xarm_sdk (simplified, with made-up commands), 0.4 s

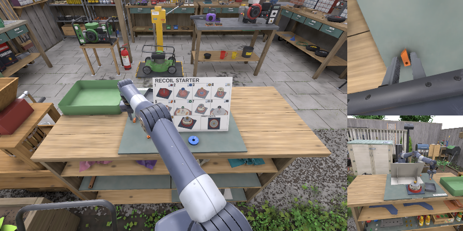R 707 230 36, 0 0 -100, -15 -99 0, 24. Base. Camera 22 137 690, 70 -15 -70, -22 -98 0
arm.set_servo_cartesian([706.5, 229.7, 36.5, 179.9, 0.1, -8.6])
arm.set_gripper_position(186)
base.move(0.0, 0.0, 0.0)

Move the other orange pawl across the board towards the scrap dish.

arm.set_servo_cartesian([691.7, 223.5, 81.9, 178.2, -1.5, -19.0])
arm.set_gripper_position(277)
